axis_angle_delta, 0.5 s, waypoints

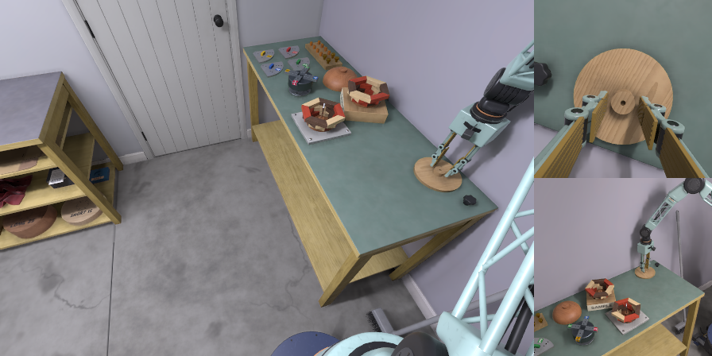R 758 -409 55, -1 0 -100, 80 60 -1, 50. Base. Camera 55 217 795, 62 6 -78, 9 -100 0

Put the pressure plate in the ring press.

position: 0.0 0.0 -1.6; rotation: 0.14 -0.99 0.01 0.5; gripper: 1.0
base: 0.0 0.0 0.0
